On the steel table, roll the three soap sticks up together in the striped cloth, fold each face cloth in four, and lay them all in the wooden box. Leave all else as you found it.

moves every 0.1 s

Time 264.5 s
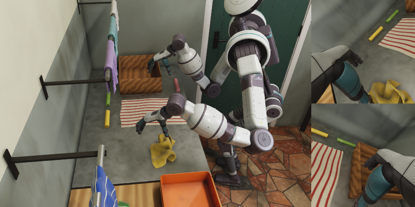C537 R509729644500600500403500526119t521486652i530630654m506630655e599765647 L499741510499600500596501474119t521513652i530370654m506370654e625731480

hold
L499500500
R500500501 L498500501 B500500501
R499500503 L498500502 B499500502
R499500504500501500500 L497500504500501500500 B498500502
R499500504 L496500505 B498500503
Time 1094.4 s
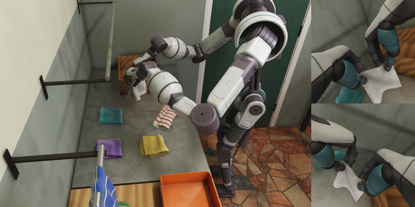C537 R478724617501598482403505524005t525547652i530573655m506572654e578719693 L470723600493596527579522443007t522444652i530419655m506415653e557690474

Re510518475
Re512521468
Re512518467
Re511516468
hold
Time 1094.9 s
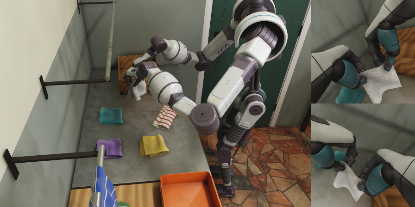C537 R478724617501598481403505524005t525547652i530573655m505572654e584728678 L470722600493596527579522443007t522444652i530419655m506415653e557690474

hold
hold
hold
R501501500
hold
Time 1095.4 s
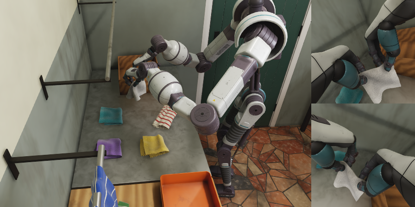C537 R478724617501598482403505524005t525547652i530573655m505572654e584729677 L470723600493596527579522443007t522444652i530419655m506415653e557690474

hold
hold
hold
R498496505500499500500e497495511 L499496503500499501500
R496491510500497501500e492488525 L498491507500497502500
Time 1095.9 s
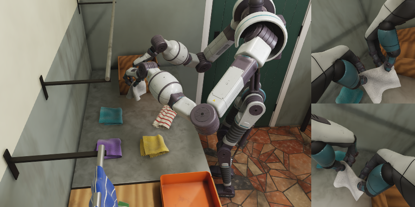C537 R478724617501598482403505523005t525547652i530573655m505572654e584729678 L469722600493596527579522443007t522444652i530419655m506415653e557690474

R494485516500496503500e490483534 L496485513501496503500
R493484520500495503500e493485530 L495484518501495503500
R490482524500495503500t499520492e496488524 L493483521501493503500
R489481525499494504500i499484494e498490521 L493482523501492504500
R488483527499493504500 L493483524501492504500
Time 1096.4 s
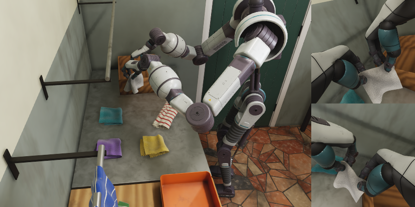C537 R473715627496598482401499515005t525547652i530573655m505572654e580721692 L466713610485595528583528452007t522444652i530419655m506414653e552695483

R488484529499493504500 L492484526501492504500
R487487530499493504500 L491488527501492504500
R486491530499493504500 L492493527501492504500
R485495532499493504500 L491496529500492504500
R484495534499493504500 L490496531500492505500
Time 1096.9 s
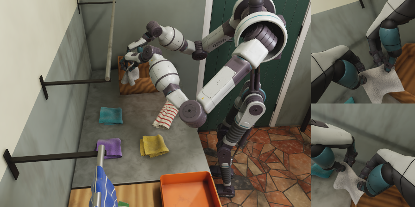C537 R466709642492598480400493502005t525547652i530573655m505572654e581717703 L462708624475593527587534465007t521443652i530419655m506414654e546703500

R482496537499493503500 L489497534500491505500
R481497538499492503500 L489499536500491504500e489511544
R481498539499492504500 L488499537500491504500e488508546
R481498539498493504500 L488499536500491504500e490507546
R483499536498493504500 L489500535499492504500e492506545
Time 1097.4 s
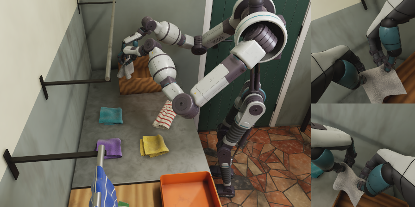C537 R457708661490597477401487489004t526548652i530573655m505572654e582712713 L455706642465591523589540480007t520443651i530419655m506414654e540708523

R484499534498494504500 L490500532499492504500e494504542
R486503532499494504500 L492504530500492504500e497505538
R487507530499495505500 L493508529500493504500
R488512529499495505500 L493513528500494504500
R488516529498495505500 L493517528501494504500
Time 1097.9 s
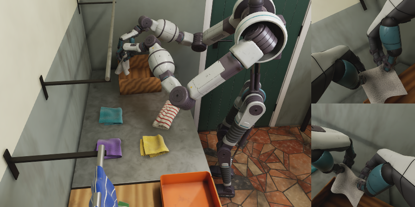C537 R449710677486595473404480479004t526548652i530573655m505572654e583708718 L450709658457588518589545491006t520443651i530419655m506413654e539711544

R490520525498496505500 L494521524501494504500
R493522519499497504500 L496522519500495503500
R496520511500498503500 L498520510500497502500e504504511
R498517505500499502500 L499518504500499502500
R499518501500500502500 L499519499
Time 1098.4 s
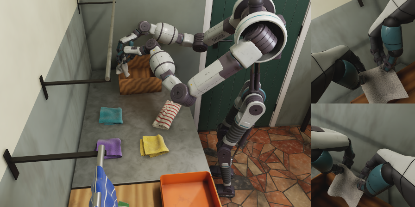C537 R445721686482594471407474474004t526548652i530573655m505572654e586710719 L447719667452586515587549498006t519443651i530419655m506413654e541714553

R500519500 L501520499500500501500
R501520500 L501520500
R500519501 L500518500
R500517501499500501500 L500518499500500501500
R500515500 L500516499e504504498
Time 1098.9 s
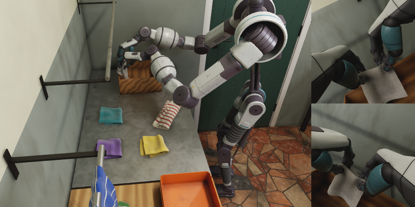C537 R445730686480593470407472475004t526548652i530573655m505572654e589713717 L448729667451586515586550498006t519443651i530419655m506413654e545717553

R500512500 L500513499e502502498
R500509500 L500508499e502501499
L500505500e502501500
L500502500e501501500
R500500501
